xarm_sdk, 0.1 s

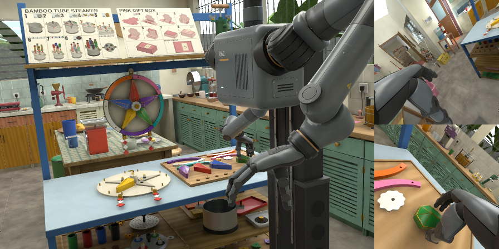R -267 -589 863, 0 0 -100, -96 -27 -1, 60, tips 16 8 124, 27 85 125, 6 85 124, -13 40 66. L 300 368 1083, 18 -10 -98, -86 47 -20, 96, tips 17 13 122, 29 -106 123, 6 -107 125, -18 -107 121. Base. Camera 698 952 1381, -38 -91 -18, -92 40 -7
right.set_servo_cartesian([-267.2, -589.2, 862.8, -179.7, 0.1, -74.6])
right.set_gripper_position(532)
right.move_thumb(16.4, 8.4, 123.6)
right.move_index(27.0, 84.8, 124.8)
right.move_middle(5.6, 85.3, 124.2)
right.move_ring(-13.1, 40.2, 66.4)
left.set_servo_cartesian([300.0, 367.7, 1082.6, -168.4, -0.1, -118.8])
left.set_gripper_position(850)
left.move_thumb(16.9, 12.6, 122.0)
left.move_index(29.1, -106.0, 123.5)
left.move_middle(5.6, -106.9, 124.6)
left.move_ring(-18.0, -107.0, 121.0)
base.move(0.0, 0.0, 0.0)

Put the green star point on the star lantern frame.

right.set_servo_cartesian([-267.3, -589.1, 853.7, -179.7, 0.1, -74.6])
right.set_gripper_position(533)
right.move_thumb(16.3, 8.8, 123.6)
right.move_index(27.1, 84.9, 124.8)
right.move_middle(5.6, 86.1, 124.2)
right.move_ring(-13.2, 40.2, 66.6)
left.set_servo_cartesian([299.9, 367.9, 1082.6, -168.4, -0.1, -118.8])
